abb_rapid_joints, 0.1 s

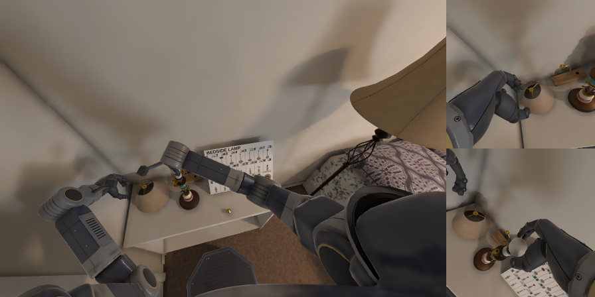R joints -10 43 -49 84 8 -84 41, 492 105 373, 0 -1 -100, 95 31 -1, 53, tips 15 13 125, 24 80 125, 6 81 125, -10 41 61, -21 40 56. L joints 17 10 16 103 20 -82 -16, 462 328 323, 4 -20 -98, -99 -17 0, 44, tips 15 -17 124, 24 -76 126, 6 -77 126, -10 -40 66, -21 -39 59. Torso joints 805. Base. Camera 108 -17 922, 62 -15 -77, -23 -97 0
T_ROB_R: MoveAbsJ [-9.8,42.6,-48.6,83.9,7.8,-84.2,41.0], vmax, fine, tool0;
T_ROB_R: g_MoveTo 52.6;
T_ROB_R: Set_thumb [14.6,12.6,124.7];
T_ROB_R: Set_index [23.7,79.8,125.3];
T_ROB_R: Set_middle [6.2,80.7,125.5];
T_ROB_R: Set_ring [-9.9,41.3,61.3];
T_ROB_R: Set_little [-21.3,39.7,55.5];
T_ROB_L: MoveAbsJ [17.1,10.4,15.5,103.2,20.4,-81.9,-16.4], vmax, fine, tool0;
T_ROB_L: g_MoveTo 44.2;
T_ROB_L: Set_thumb [14.8,-17.1,123.9];
T_ROB_L: Set_index [23.8,-76.1,125.5];
T_ROB_L: Set_middle [6.1,-76.5,125.6];
T_ROB_L: Set_ring [-10.2,-39.9,66.3];
T_ROB_L: Set_little [-21.2,-39.5,59.1];
Set_torso [805.2];
Set_base [0.0,0.0,0.0];

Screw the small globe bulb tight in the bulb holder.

T_ROB_R: MoveAbsJ [-3.1,43.2,-49.4,83.7,24.2,-75.8,15.2], vmax, fine, tool0;
T_ROB_R: g_MoveTo 52.8;
T_ROB_R: Set_thumb [14.8,12.1,124.7];
T_ROB_R: Set_index [23.7,80.0,125.4];
T_ROB_R: Set_middle [6.2,81.0,125.5];
T_ROB_R: Set_ring [-9.9,41.2,63.2];
T_ROB_R: Set_little [-21.2,39.7,57.2];
T_ROB_L: MoveAbsJ [17.1,10.4,15.6,103.2,20.4,-81.9,-16.5], vmax, fine, tool0;
T_ROB_L: g_MoveTo 44.5;
T_ROB_L: Set_thumb [14.2,-17.2,123.9];
T_ROB_L: Set_index [23.8,-75.9,125.5];
T_ROB_L: Set_ring [-10.3,-39.8,66.3];
T_ROB_L: Set_little [-20.9,-39.6,58.9];
Set_base [0.1,-0.1,0.0];
